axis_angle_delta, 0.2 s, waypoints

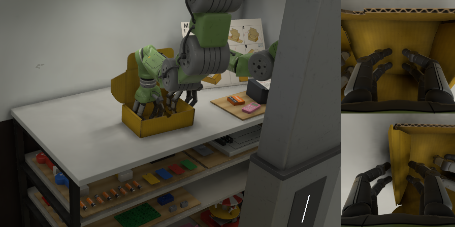R 492 -98 35, 2 21 -98, 9 97 21, 38, tips 18 -23 147, 18 31 151, -18 27 149, -18 -23 146. L 503 39 16, 1 -8 -100, 10 99 -8, 20, tips 19 16 144, 18 -21 146, -18 -21 147, -18 17 144. Base. Camera -706 965 826, 68 -58 -45, -62 -78 8

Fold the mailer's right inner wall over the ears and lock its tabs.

right position: 0.3 -0.2 -0.6; rotation: -0.77 -0.64 -0.07 6.7; gripper: 3.8; index: 0.0 0.0 0.0; middle: 0.0 -0.8 -0.3; ring: 0.0 0.0 0.0
left position: -0.3 0.0 -1.2; rotation: -0.86 0.51 -0.08 1.1; gripper: 2.4; thumb: 0.0 0.5 0.3; index: 0.0 0.1 0.0; middle: 0.0 0.0 0.0; ring: 0.0 0.4 0.2
base: 0.0 0.0 0.0
